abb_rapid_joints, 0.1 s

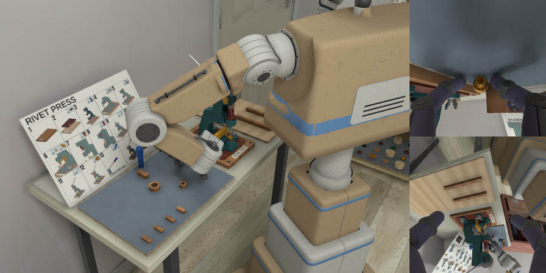R joints 112 35 -110 94 -58 33 -33, 416 -162 262, -8 45 -89, -99 -17 0, 89, tips 0 -53 146, 0 53 146. L joints 27 66 -113 124 62 -44 -40, 290 353 25, 71 0 -71, 0 100 0, 31, tips 0 24 146, 0 -23 147. Torso joints 560. Base. Camera -731 731 853, 76 -33 -56, -40 -92 0
T_ROB_R: MoveAbsJ [111.7,34.9,-110.3,93.6,-57.5,33.3,-32.5], vmax, fine, tool0;
T_ROB_R: g_MoveTo 89.5;
T_ROB_R: Set_thumb [0.0,-53.4,145.8];
T_ROB_R: Set_index [0.0,52.6,146.5];
T_ROB_L: MoveAbsJ [26.6,66.1,-113.1,123.8,61.9,-43.6,-40.1], vmax, fine, tool0;
T_ROB_L: g_MoveTo 30.8;
T_ROB_L: Set_thumb [0.0,24.2,146.0];
T_ROB_L: Set_index [0.0,-23.2,146.8];
Set_torso [560.5];
Set_base [0.0,0.0,0.0];

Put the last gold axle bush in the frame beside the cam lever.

T_ROB_R: g_MoveTo 89.8;
T_ROB_R: Set_index [0.0,53.0,146.4];
T_ROB_L: MoveAbsJ [28.0,66.9,-112.9,124.4,58.9,-44.9,-38.2], vmax, fine, tool0;
T_ROB_L: g_MoveTo 34.5;
T_ROB_L: Set_thumb [0.0,26.3,146.0];
T_ROB_L: Set_index [0.0,-25.2,146.8];
Set_base [0.0,-0.1,0.0];
